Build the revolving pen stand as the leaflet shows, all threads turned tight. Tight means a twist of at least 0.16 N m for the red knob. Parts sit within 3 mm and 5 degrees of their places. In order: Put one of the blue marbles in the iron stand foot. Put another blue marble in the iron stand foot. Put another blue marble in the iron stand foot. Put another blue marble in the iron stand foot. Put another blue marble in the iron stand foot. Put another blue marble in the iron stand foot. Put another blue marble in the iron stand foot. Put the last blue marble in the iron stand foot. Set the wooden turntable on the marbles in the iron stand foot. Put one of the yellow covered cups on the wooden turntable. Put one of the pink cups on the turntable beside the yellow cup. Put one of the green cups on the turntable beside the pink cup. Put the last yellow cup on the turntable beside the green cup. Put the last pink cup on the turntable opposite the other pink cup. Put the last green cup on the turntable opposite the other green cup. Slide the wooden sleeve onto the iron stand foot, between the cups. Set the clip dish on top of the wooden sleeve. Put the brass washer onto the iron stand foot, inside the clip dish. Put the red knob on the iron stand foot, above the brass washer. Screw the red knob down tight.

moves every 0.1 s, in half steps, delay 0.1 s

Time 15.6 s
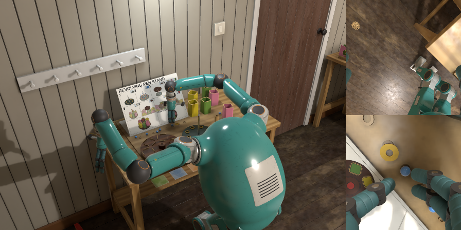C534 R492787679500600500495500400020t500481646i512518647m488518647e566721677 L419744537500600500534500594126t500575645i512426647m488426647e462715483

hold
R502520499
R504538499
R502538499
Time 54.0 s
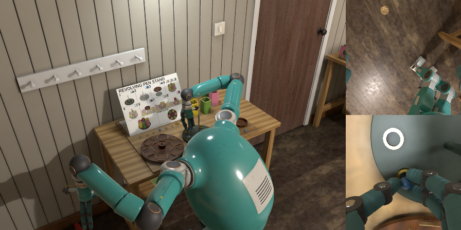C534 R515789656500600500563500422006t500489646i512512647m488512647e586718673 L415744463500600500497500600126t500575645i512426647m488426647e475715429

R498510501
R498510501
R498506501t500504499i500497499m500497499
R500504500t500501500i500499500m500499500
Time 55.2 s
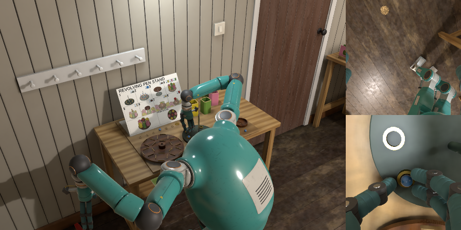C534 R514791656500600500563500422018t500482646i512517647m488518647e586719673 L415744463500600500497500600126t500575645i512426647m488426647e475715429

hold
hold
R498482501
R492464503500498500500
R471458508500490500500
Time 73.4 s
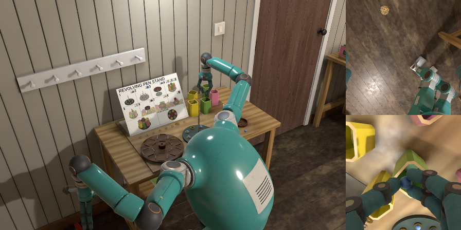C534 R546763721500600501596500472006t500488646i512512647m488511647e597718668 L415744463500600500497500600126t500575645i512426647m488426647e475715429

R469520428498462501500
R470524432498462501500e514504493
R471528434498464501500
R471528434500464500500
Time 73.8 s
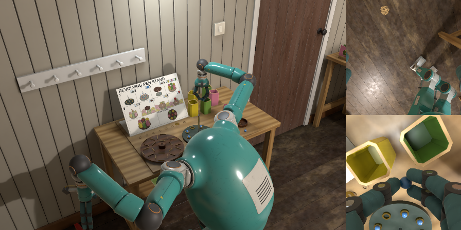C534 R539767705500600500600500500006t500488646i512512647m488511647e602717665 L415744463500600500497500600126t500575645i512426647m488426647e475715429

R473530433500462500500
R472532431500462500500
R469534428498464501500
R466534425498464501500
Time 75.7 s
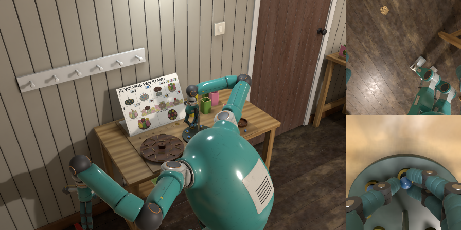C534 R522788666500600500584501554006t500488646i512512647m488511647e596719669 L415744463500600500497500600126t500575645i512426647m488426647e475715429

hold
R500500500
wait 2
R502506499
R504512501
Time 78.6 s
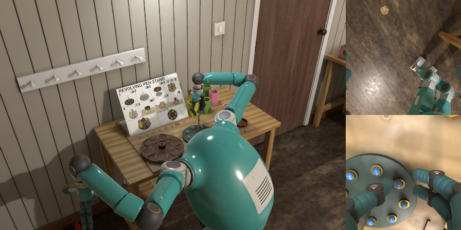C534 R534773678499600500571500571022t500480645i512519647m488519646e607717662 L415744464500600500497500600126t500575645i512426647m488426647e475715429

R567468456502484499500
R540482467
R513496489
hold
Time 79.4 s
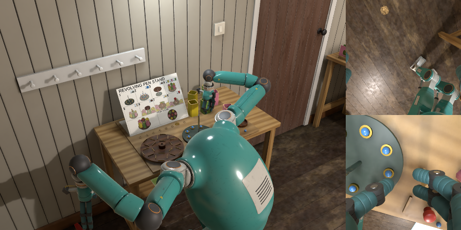C534 R547766671500600500561500579022t500480645i512519647m488519646e619717652 L415744464500600500497500600126t500575645i512426647m488426647e474715429

B494499458
B492499445
B490499437
B490499434
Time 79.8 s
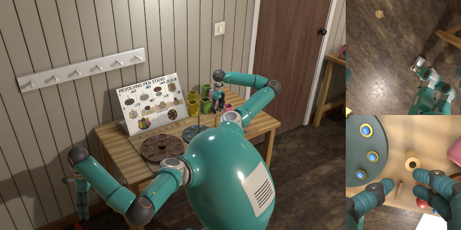C534 R564766669500600500570500572022t500480645i512519647m488519646e633717642 L410744478500600500509500600126t500575645i512426647m488426647e465715437

B491500438
B492500447
B494500460
B497499477
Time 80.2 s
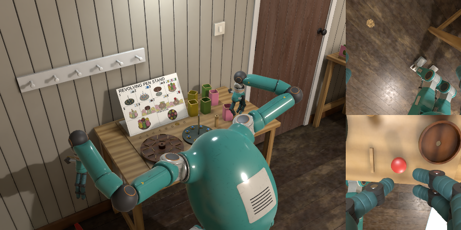C534 R592766661500600500582500558022t500480645i512519647m488519646e655717621 L405744502500600500527500596126t500575645i512426647m488426647e451715452

hold
hold
hold
hold
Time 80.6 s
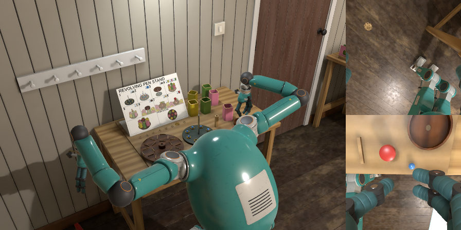C534 R598767659500600500584500554022t500480645i512519647m488519646e659717617 L404744508500600500531500595126t500575645i512426647m488426647e448715456

hold
hold
R506518498
R511538494500498500500
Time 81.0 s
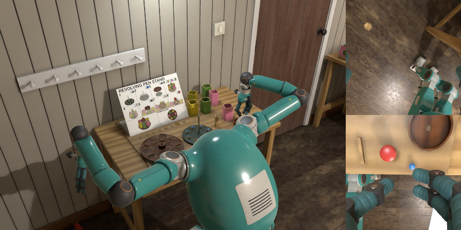C534 R598766659500600500584500554022t500480645i512519647m488519646e659717617 L404744508500600500531500595126t500575645i512426647m488426647e448715456

R518556492500490500500
R522564490500484500500
R520554491
R516542492500496500500
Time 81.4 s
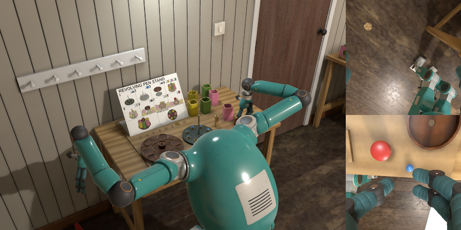C534 R601778657500600500580500560022t500480645i512519647m488519646e661716612 L404744508500600500531500595126t500575645i512426647m488426647e448715456

R509538495e502504495
R504536499e499508504
R500522500e499500503
R498508501e499498503
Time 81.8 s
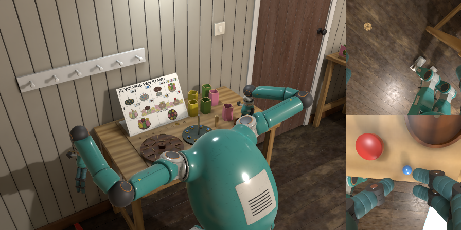C534 R604786656500600500579500561022t500480645i512519647m488519646e662717610 L404744508500600500531500595126t500575645i512426647m488426647e448715456

hold
hold
R504520501
R505540502
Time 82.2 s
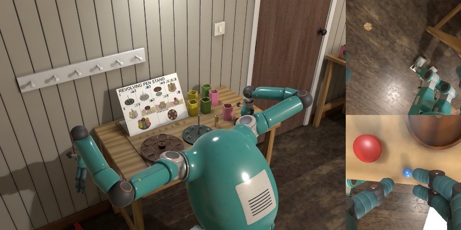C534 R604787656500600500579500561022t500480645i512519647m488519646e661716611 L404744508500600500531500595126t500575645i512426647m488426647e448715456

R503538503498500501500
R501526502t500504500i500496500m500497500
R500516500i500495500m500496500
R500512500t500504500i500495500m500496500
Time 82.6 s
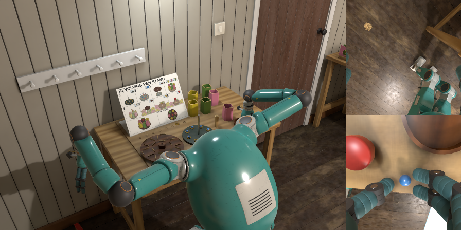C534 R604795657500600499579501561021t500481645i512519647m488519646e661716613 L404744508500600500531500595126t500575645i512426647m488426647e448715456

Rt500504500i500495500m500496500
R500504500500500500500t500504500i500495500m500496500
Rt500504500m500496500
Rt500504500i500495500m500495500
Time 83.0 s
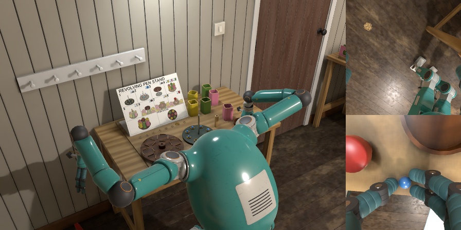C534 R605796657500600500579500561011t500486645i512514647m488515646e661716613 L404744508500600500531500595126t500575645i512426647m488426647e448715456

Rt500499500i500495500m500495500
R497506499t500499500i500499500m500495500
Rt500503499i500498499m500499499
Rt500506498i500497499
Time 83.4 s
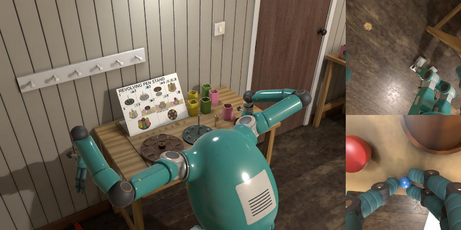C534 R605796657500600500579500561008t500486646i512514647m488510647e661716613 L404744508500600500531500595126t500575645i512426647m488426647e448715456

R497502497
R497482499t500504499
R497458499t500502499m500497499e505506490
R488444502e502508499
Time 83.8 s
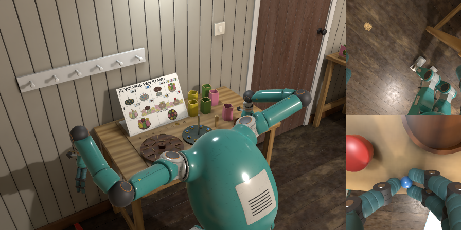C534 R604794657500600500579500561007t500489645i512514647m488512646e661715612 L404744508500600500531500595126t500575645i512426647m488426647e448715456

R467442503500496500500e494506521
R432442506500484500500
R405444507500472500500
R389444504500462500500
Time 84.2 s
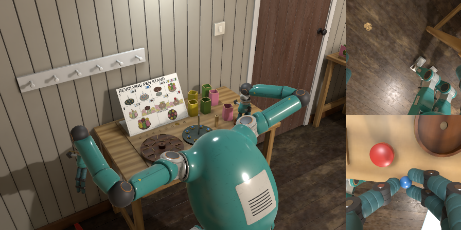C534 R596782658500600500576500565007t500488645i512514647m488511646e659717617 L404744508500600500531500595126t500575645i512426647m488426647e448715456

R384440500500454500500
R384438489498446501500
R385440480498442501500
R388440469500442500500e397488582
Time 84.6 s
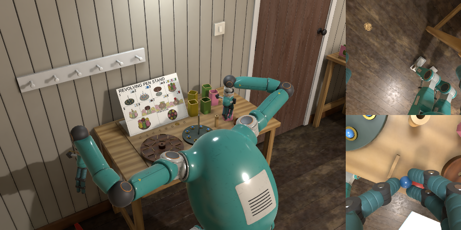C534 R571769657500600499550500587007t500488645i512513647m488511646e644717640 L404744508500600500531500595126t500575645i512426647m488426647e448715456

R392440457500442500500e392478567
R397438446501444502500
R403440440501448502500
R410438436500452500500
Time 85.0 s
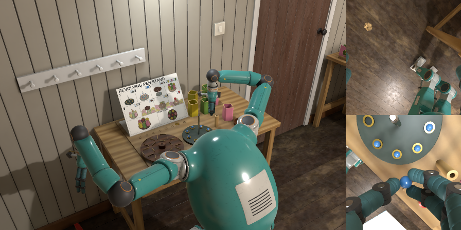C534 R547755648500600500508500600007t500488645i512513647m488511646e620713655 L404744508500600500531500595126t500575645i512426647m488426647e448715456

R418436435500460500500e391464514
R438436447498472501500e417460499
R459440466498482501500
R480460484
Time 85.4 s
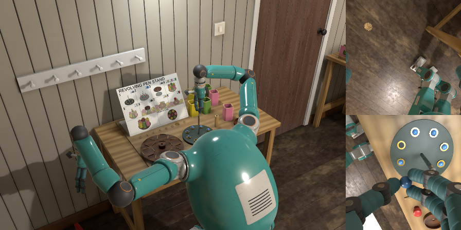C534 R530741635500600499478501598007t500488645i512513647m488511646e597705659 L404744508500600500531500595126t500575645i512426647m488426647e448715456

R492490496501498502500
R498536501
R498578501
R498610501
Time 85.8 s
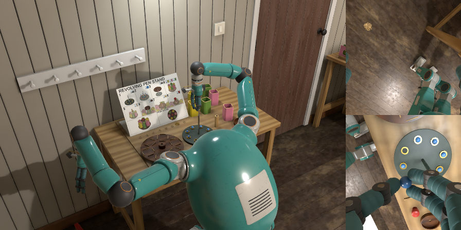C534 R527739633499600499474500597007t500488645i512513647m488511646e593704658 L404744508500600500531500595126t500575645i512426647m488426647e448715456

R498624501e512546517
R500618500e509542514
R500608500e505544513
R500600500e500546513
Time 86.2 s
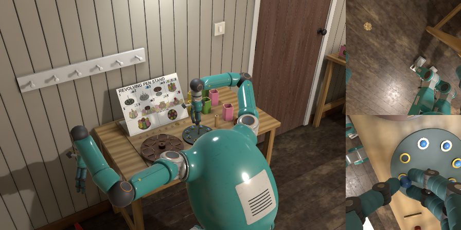C534 R526764633500600499474500597007t500488645i512513647m488511646e595714662 L404744508500600500531500595126t500575645i512426647m488426647e448715456

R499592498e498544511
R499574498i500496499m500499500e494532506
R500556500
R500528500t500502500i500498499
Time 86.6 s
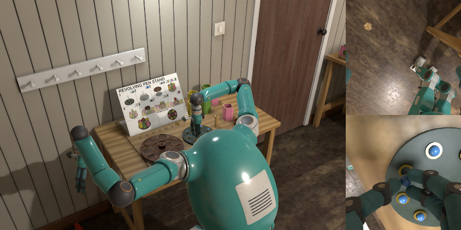C534 R526784633500600499474501597004t500489644i512512647m488510646e594723664 L404744508500600500531500595126t500575645i512426647m488426647e448715456

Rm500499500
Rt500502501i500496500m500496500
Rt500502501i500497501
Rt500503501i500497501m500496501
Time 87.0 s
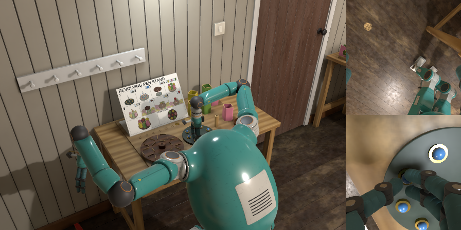C534 R527788633499600499474500597001t500491645i512509646m488509646e594725665 L404744508500600500531500595126t500575645i512426647m488426647e448715456

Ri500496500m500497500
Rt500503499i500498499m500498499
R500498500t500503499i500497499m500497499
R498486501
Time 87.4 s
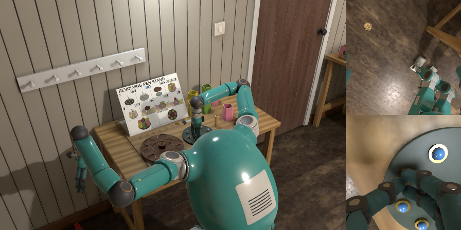C534 R527788633499600499474500597000t500494645i512505646m488505646e594725665 L404744508500600500531500595126t500575645i512426647m488426647e448715456

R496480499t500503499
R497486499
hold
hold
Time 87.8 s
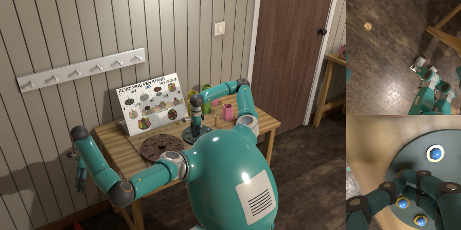C534 R526785633499600500474500597000t500495645i512505646m488505646e594724665 L404744508500600500531500595126t500575645i512426647m488426647e448715456

R497486499
R493472498t500501499i500500499m500500499
R472472493499498503500t500496500i500504500m500504500
R449480486496496508500t500495500
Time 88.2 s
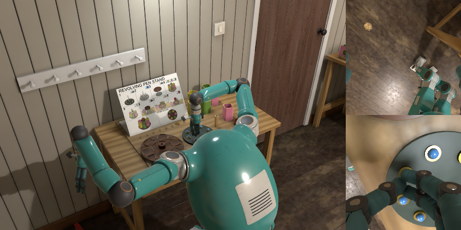C534 R525781632499600499474500597000t500495645i512505646m488505646e593722664 L404744508500600500531500595126t500575645i512426647m488426647e448715456

R424486482493492515500t500487501i500512501m500512501
R407490477489488525500t500481500i500519500m500519500
R400494475486484534500t500476500i500524500m500525500e465518502
R399494476486484539500
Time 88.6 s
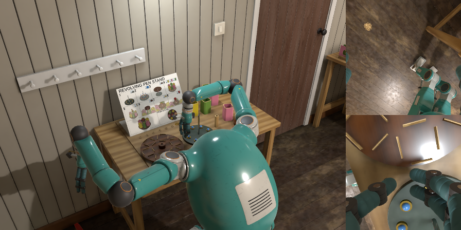C534 R507778628485599492467502594023t500479646i512519646m488519647e583724665 L404744508500600500531500595126t500575645i512426647m488426647e448715456

R399494476486484539500m500511500
R403494476488486534500
R421490480493492523500
R442488486498496513500
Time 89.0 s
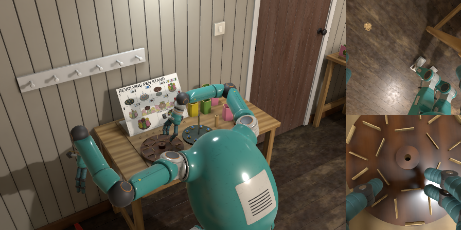C534 R485777622463591481456501590051t500465645i512533646m488533647e575730665 L404744508500600500531500595126t500575645i512426647m488426647e448715456

R465490491
R482498496
R493516498
R498530501498500501500e503508501
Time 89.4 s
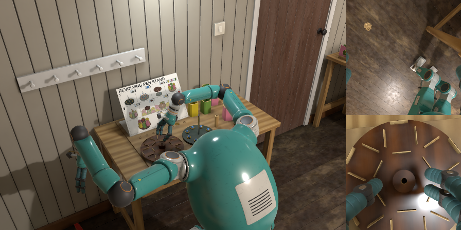C534 R478776620460589480455499589051t500465645i512534646m488534647e569731664 L404744508500600500531500595126t500575645i512426647m488426647e448715456

R500522500e503508501
Re503504501
R502502499
hold
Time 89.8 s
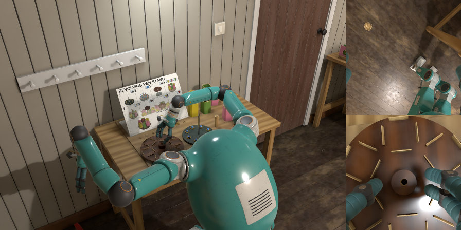C534 R478779620459589479455500589051t500465645i512534646m488534647e569733664 L404744508500600500531500595126t500575645i512426647m488426647e448715456

hold
hold
R499524498
R499544496
R499544498
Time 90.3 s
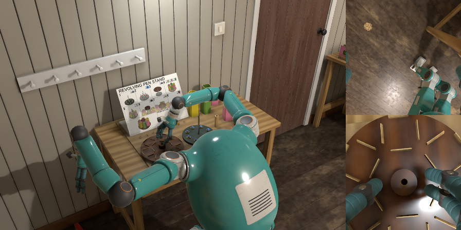C534 R478783620460589479455500589051t500465645i512534646m488534647e569734664 L404744508500600500531500595126t500575645i512426647m488426647e448715456

R500530500t500504500i500496500m500496500
R500520500t500505500i500495500m500495500
R500512500t500505500m500495500
R500506500t500505500i500495500m500495500
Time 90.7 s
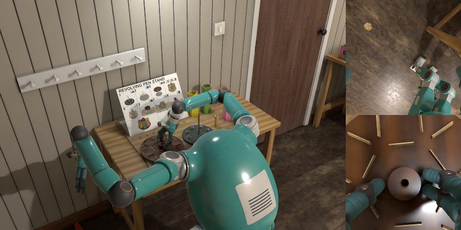C534 R478789620459589479455500589044t500469645i512530646m488530647e569738664 L404744508500600500531500595126t500575645i512426647m488426647e448715456

Rt500505500i500495500m500495500
Rt500505500i500495500m500495500
Rt500505500i500496500m500495500
Rt500501500i500500501m500499500
Rt500513496i500491498m500490497
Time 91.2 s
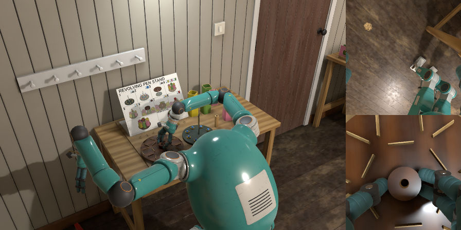C534 R478789620459589479455500589034t500474646i512525647m488525647e569738664 L404744508500600500531500595126t500575645i512426647m488426647e448715456

Rt500526489i500481493m500480493
Rt500534483i500473489m500473489
R500496500
R500478500t500533484i500474490m500472490
R500454500
R500424500m500472489
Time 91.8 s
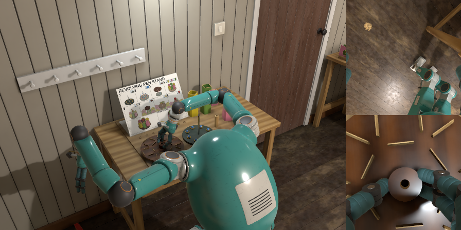C534 R478788620460589479455500589030t500476645i512524646m488525646e569738664 L404744508500600500531500595126t500575645i512426647m488426647e448715456

R502396499e498442494
R504378501e497434492
R510374503e505434490
R526390514
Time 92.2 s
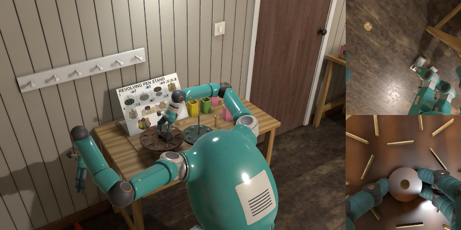C534 R478767620460589479455500589030t500477645i512524646m488525646e568727663 L404744508500600500531500595126t500575645i512426647m488426647e448715456

R549410526
R573432540
R594454552
R607478560e613502503
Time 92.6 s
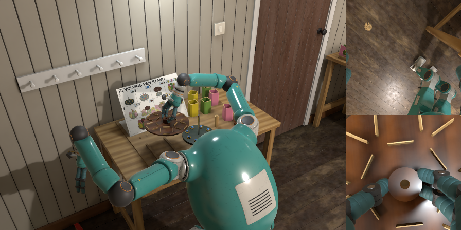C534 R488747626459589479455500589030t500477645i512524646m488525646e578718663 L404744508500600500531500595126t500575645i512426647m488426647e448715456

R612494563e623504494
R612502563e626508484
R610504562502500499500e618506474
R602506556e605506468
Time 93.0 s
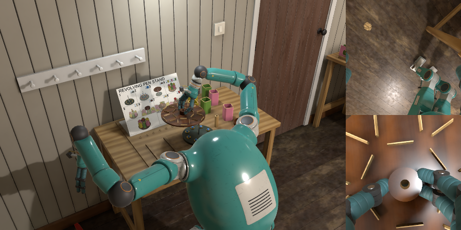C534 R512744639459589479455500590030t500477645i512524646m488525646e605719662 L404744508500600500531500595126t500575645i512426647m488426647e448715456

R583502545e586500466
R555498532
R532498521
R516514509
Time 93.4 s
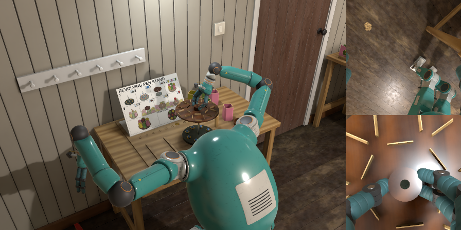C534 R531745649459589480456500590030t500477645i512524646m488525646e624719655 L404744508500600500531500595126t500575645i512426647m488426647e448715456

R505528502
R500522500
hold
R500500500
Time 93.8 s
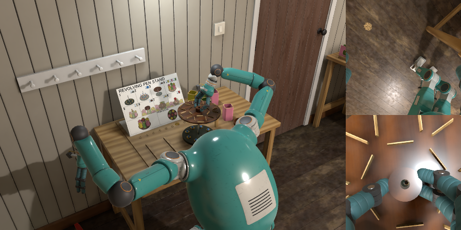C534 R533749650460589480455500590030t500477645i512524646m488525646e627720654 L404744508500600500531500595126t500575645i512426647m488426647e448715456

hold
hold
R500502500502500499500
R499506503
